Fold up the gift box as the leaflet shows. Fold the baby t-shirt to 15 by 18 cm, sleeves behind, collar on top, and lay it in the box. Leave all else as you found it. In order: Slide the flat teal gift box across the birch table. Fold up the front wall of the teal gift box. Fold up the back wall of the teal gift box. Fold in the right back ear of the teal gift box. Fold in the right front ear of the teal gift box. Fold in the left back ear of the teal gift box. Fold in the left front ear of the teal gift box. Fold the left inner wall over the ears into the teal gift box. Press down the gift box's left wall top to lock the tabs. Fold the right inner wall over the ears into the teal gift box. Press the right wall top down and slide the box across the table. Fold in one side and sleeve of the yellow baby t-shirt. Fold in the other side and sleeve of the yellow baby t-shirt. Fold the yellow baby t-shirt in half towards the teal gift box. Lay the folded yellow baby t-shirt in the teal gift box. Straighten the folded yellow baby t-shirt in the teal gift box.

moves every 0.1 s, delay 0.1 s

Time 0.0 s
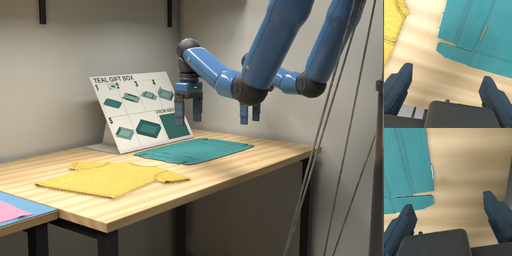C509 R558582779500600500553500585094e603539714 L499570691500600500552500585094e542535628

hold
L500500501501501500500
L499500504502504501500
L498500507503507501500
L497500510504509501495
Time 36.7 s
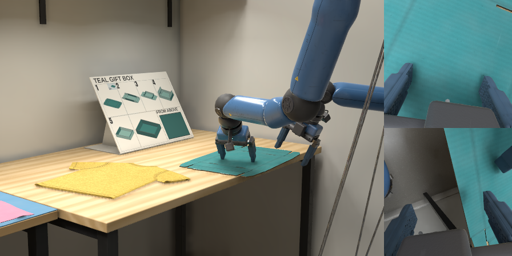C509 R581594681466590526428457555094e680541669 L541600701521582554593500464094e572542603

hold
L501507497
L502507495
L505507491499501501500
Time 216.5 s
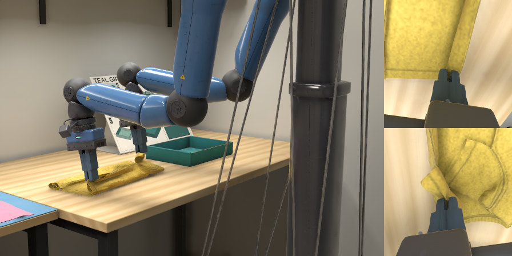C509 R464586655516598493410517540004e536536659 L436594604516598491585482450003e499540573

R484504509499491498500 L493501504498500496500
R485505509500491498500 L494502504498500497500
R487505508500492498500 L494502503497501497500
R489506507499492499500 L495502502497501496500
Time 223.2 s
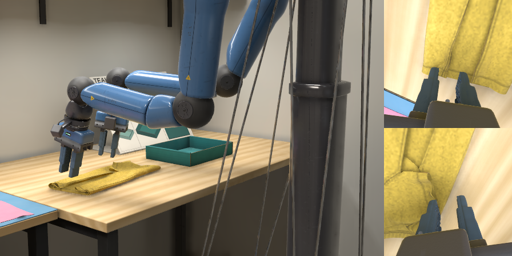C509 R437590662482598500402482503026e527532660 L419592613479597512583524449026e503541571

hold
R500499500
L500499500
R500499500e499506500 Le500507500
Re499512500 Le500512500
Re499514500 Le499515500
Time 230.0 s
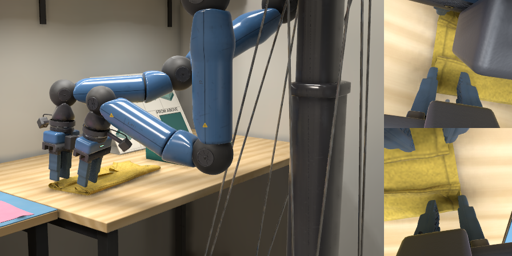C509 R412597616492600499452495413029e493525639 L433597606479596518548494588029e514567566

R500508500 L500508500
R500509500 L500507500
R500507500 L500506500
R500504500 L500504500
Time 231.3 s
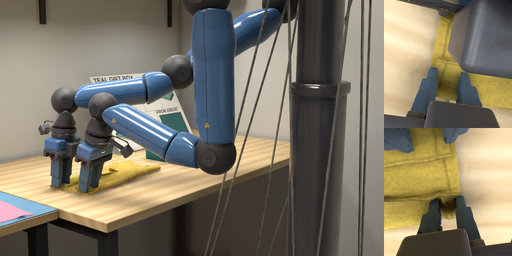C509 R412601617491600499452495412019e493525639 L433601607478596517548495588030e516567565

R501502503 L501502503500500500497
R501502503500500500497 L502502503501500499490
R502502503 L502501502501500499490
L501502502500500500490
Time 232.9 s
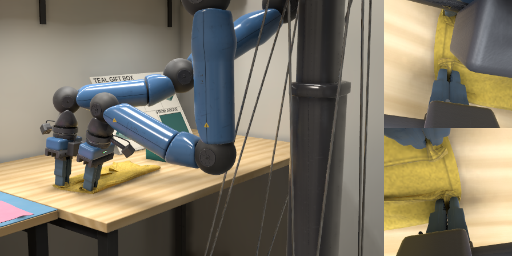C509 R413601619491600498452494412006e494527640 L434601608478596518547495588005e516567565

hold
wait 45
R502498501500500500500 L500496501500500501500
R502493502 L501492502
R502491503499500501490 L502490502500500501500
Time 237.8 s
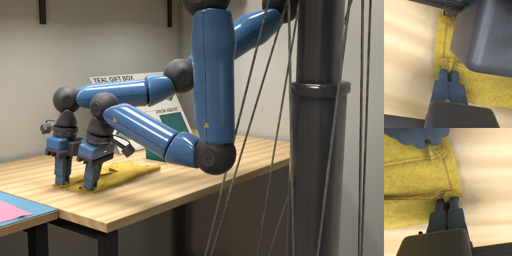C509 R413601619491600498452494412006e494528640 L434600608478596518547495588003e516567565

R502490503 L502490502501500502500
R502490503499500501500 L502490503
R502489503499500501500 L502489503500500501500
R503489504498500501500 L502489504500499502500
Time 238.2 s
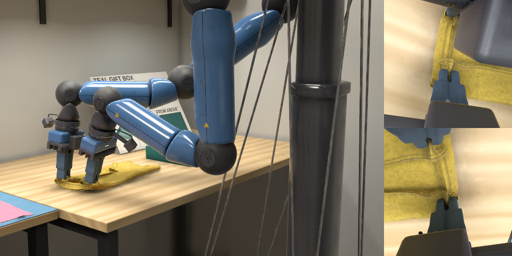C509 R414596620489599497452492413004e497532642 L435596610476595519547495588003e516567565

R504488505 L503489505
R505489506499499501500 L504488506501500502500
R504488507498499501500 L504488507501500502500
R505488508498500501500 L505488508500500502500
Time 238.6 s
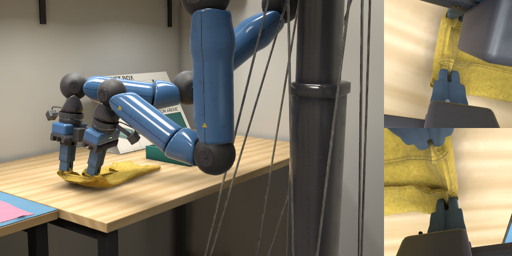C509 R415591622488599495453490412004e500537644 L436591612473594519547496588003e516567565

R506487509498500501500 L506488508500500502500
R507488510498500501500 L506488509500500502500
R506488511498500502500 L506488510500499502500
R507489512498500502500 L507488512501499503500
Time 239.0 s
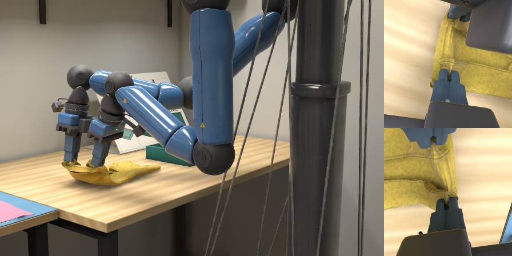C509 R418586626486599492453486413004e503541647 L438585615470593519547497588003e515567564

R508489513497500501500 L508489513
R509490514497500501500 L509490513500500502500
R510490515497499501500 L509490514500500503500
R510491516497499501500 L509491515
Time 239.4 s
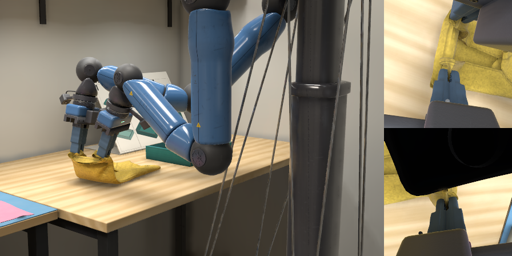C509 R421581632483598488453481413004e507545650 L442580621466592519546498589003e513567565

R509492515498500502500 L509492514500500502500
R506496509 L506496509
hold
L500500500
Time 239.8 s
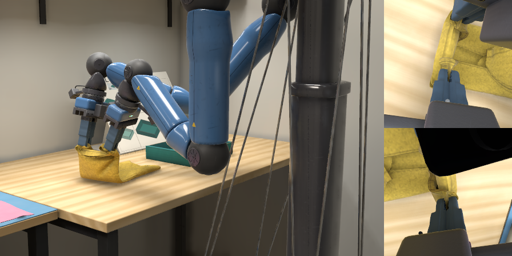C509 R425578638481597485454478414004e511548654 L445577626463591519546500589003e512567565

R500500499
hold
R501499502499500500500 L501499502
R505497508498500501500 L505497508500500501500
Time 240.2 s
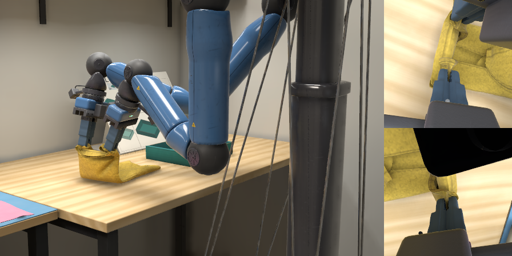C509 R425578638482597485454478414004e511548654 L445577626463591519546500589003e512567565

R509495514498500501500 L509495514499499502500
R512495518497500501500 L511495516499499503500
R512496519497499502500 L511497517
R511498518497499502500 L511498517500500502500
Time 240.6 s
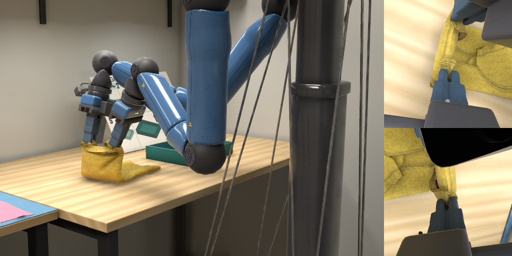C509 R428576643480596482455474415004e514550657 L448576631461590518545502589003e510567567

R511499518497500501500 L511499517500500502500
R511500518496500501500 L511500517500500502500
R511501518496500501500 L511501517499500502500
R511502517496499501500 L510502517499500502500
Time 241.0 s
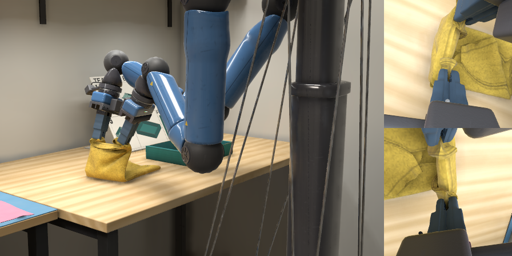C509 R433575651478595477456469416004e519554662 L453575639458589518545504589003e509567570

R511504516496499501500 L510503516500500502500
R510504516497500501500 L510505515500500502500
R510505515497500501500 L509506514499500502500
R509506514496499501500 L508506513499500502500
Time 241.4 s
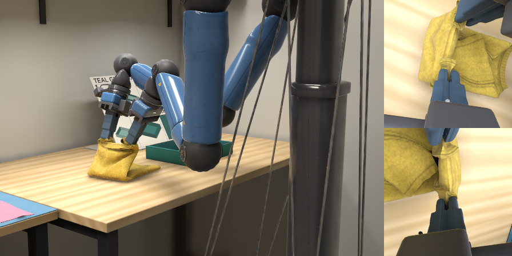C509 R438577659476593471457463417004e524556665 L458577646455588517545506589003e508567573

R508507513496499501500 L508506513499500502500
R508508512496499501500 L508508512499500502500
R507508512496499501500 L507508510499500502500
R506508510496499501500 L506508509499500502500
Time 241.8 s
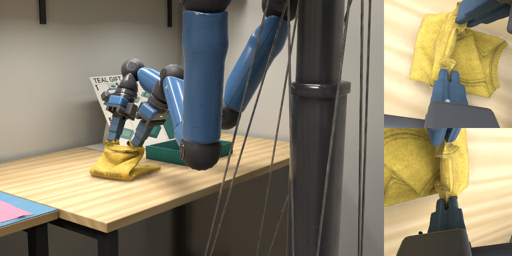C509 R442580665475591465459458419004e528558668 L461580652452586515544509589003e508567575

R506508509496499501500 L506509509499500502500
R506508508496500500500 L505509508499500502500
R505508507497499500500 L504508507499500502500
R504509506497499501500 L504508506499500502500
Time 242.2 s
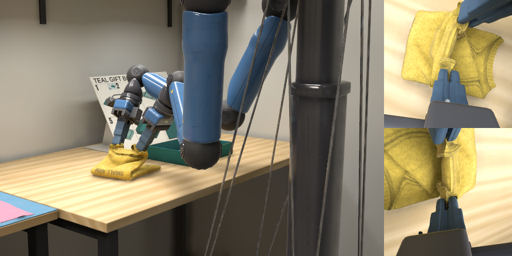C509 R445584669475588460460453422004e531559670 L464584656449585513544512589003e508567577

R503509505496499501500 L504508505499500501500
R503508505 L503508504499500501500
R503507504497499500500 L502508503498500502500
R502507503497499501500 L502508502
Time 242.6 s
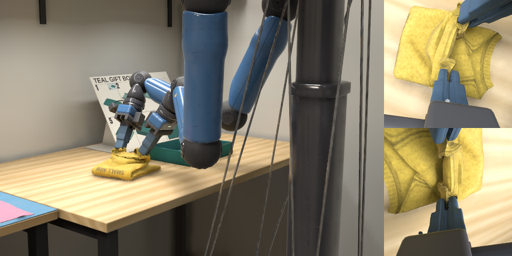C509 R446588671475586455462449423004e533560672 L465588658447584512543515589003e508567578

R501506502497500501500 L502507502499500501500
R501506502497500500500 L501506502499500501500
R501505501498499500500 L501505502
R501503501 L501503501
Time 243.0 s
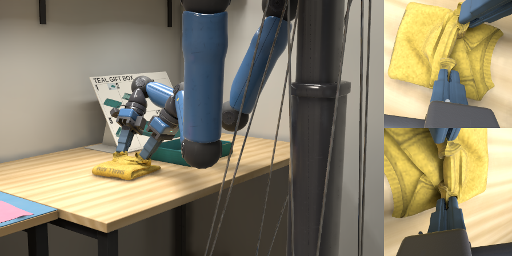C509 R447591672475583451463445426004e534560673 L466591659445583510543518589003e508567578

hold
hold
hold
hold
R499498498500500500510 L499499497500500501511
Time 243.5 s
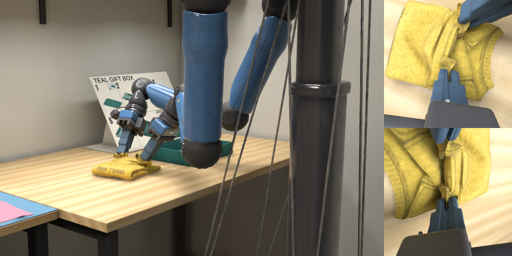C509 R447592673475583450463444426004e534560673 L466592660445583510543518589003e508567578

R498497496500500500522 L498499495500500500523
R498497495502500499500 L497499494502500498500
R497497494504500498534 L497499494504499496535
R497496494506500497500 L497500494506499493500
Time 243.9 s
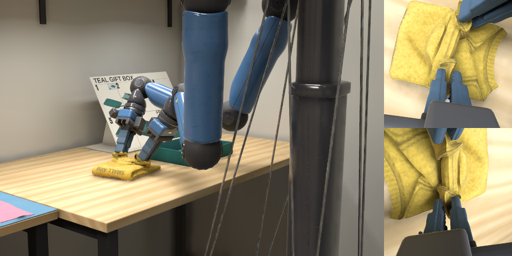C509 R446591671476584452463446424018e533560672 L465592658447584512543515589017e508567576

R497497495508500495514 L497501494508500490516
R498499496510500494500 L498502496509500489500
R499501497510500495500 L499502498510500489500
R499501499509500496500 L500501499509500491500
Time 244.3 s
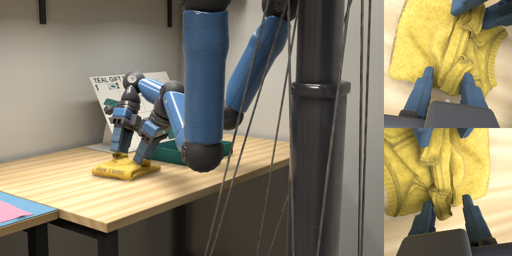C509 R445590669482591464459460418040e530559670 L464592656460589522544497590040e509567571

R500501499507500496500 L500500500507500493500
R501500499504500497500 L500501500504500496500
hold
hold
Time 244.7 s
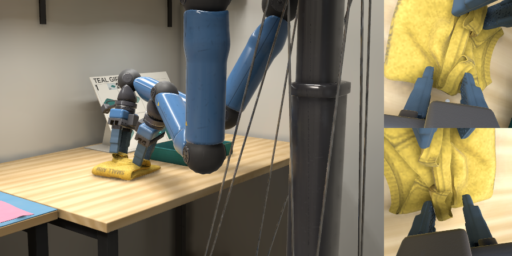C509 R445590669487595472457469415040e527558668 L464593655468590530543485589040e510567568

hold
R500501500
L500500500
Re502495500 Le500494499
Re503491499 Le501489498
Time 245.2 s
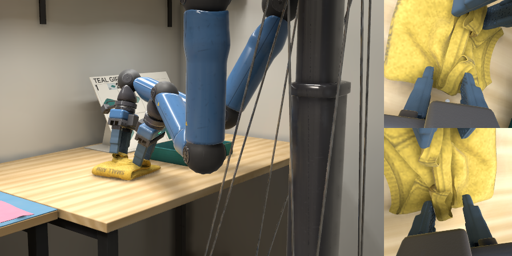C509 R445590669487595472457469415040e527558668 L464593656468590530543485589040e510567567

Re503489499 L501501500e501487497
Re504488499 Le501487496
Re504486499 Le501484496
R500501500e504484499 Le501482496
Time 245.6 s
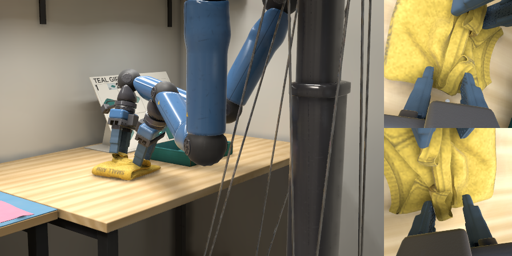C509 R445590669487595472457469415040e528553668 L464593656468590530543486589040e510562566

Re504483499 Le501481496
Re504482499 L500500500e501480497
Re503481499 Le501480497
Re503481499 Le501480498
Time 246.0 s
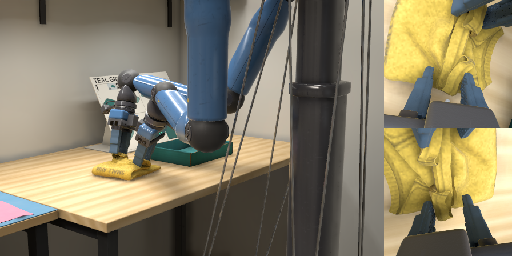C509 R445591669487595472457469415040e530546668 L464593656468590530543486589040e511554564

Re502481499 Le501480498
Re502481499 Le501480499
Re502481500 Le500480499
Re501481500 Le500480500
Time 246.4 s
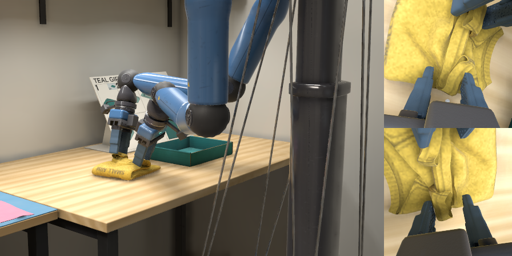C509 R445591669487595472457469415040e530537668 L464593656468590530543486589040e511545563

R500499500e500482500 Le500481500
Re500484500 L500499500e500484501
R500499500e500488500 Le500487501
Re500491500 Le500490501
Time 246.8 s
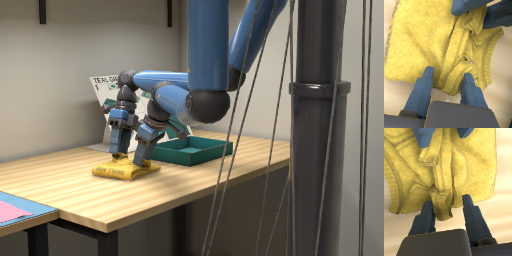C509 R445591669487595472457469415040e530529668 L464593656468590530543486589040e511537563

hold
R500498500e500496500 Le500496501
hold
R500499500
